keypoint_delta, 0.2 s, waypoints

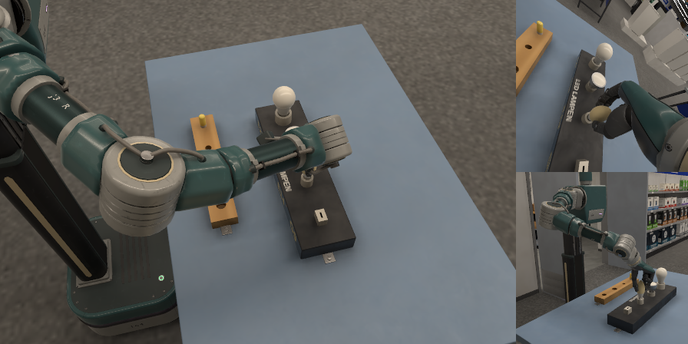R 93 755 570, 0 100 -1, 8 1 100, 26, tips 15 24 124, 24 65 126, 6 66 125, -10 41 57, -22 41 52. Base. Camera 874, -2 81 59, 100 2 0

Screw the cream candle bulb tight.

R499501500493500517510499482t503519495i498489497m500492497r499501499l500500500 B500500500
